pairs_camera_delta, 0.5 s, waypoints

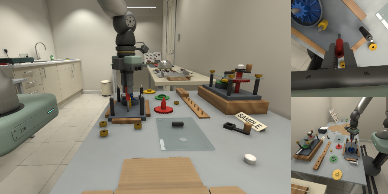R -66 -26 556, 1 96 28, 75 18 -64, 15. Base. Camera 1029, -1 -96 -28

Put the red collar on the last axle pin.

position x=+0 y=+43 z=+12 rotation rx=+0.0 ry=+0.0 rz=-0.2 grip=-15 | base forward=+0 left=+0 turn_left=+0.0
